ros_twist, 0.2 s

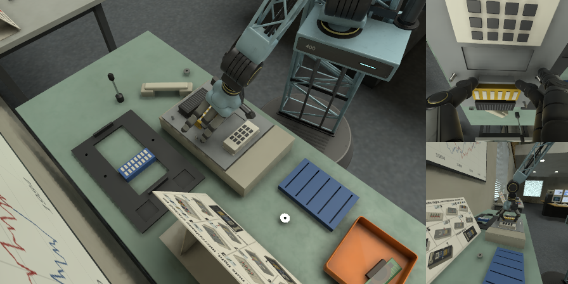R 572 -219 100, -5 -29 -95, 97 -25 3, 79, tips 0 -52 175, 30 93 177, 0 50 178, -30 123 159. Base. Camera 1115 102 899, -46 -30 -84, -50 87 -3

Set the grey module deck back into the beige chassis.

twist: {linear: {x: 0.012, y: -0.009, z: 0.076}, angular: {x: 0.07, y: -0.01, z: 0.00}}
gripper: {position: 0.098}
thumb: {thumb_x: 0.000, thumb_y: -0.047, thumb_z: 0.003}
index: {index_x: 0.000, index_y: 0.093, index_z: -0.049}
middle: {middle_x: 0.000, middle_y: 0.044, middle_z: 0.003}
ring: {ring_x: 0.000, ring_y: 0.013, ring_z: -0.012}
cmd_vel: {linear: {x: 0.000, y: 0.000}, angular: {z: 0.00}}
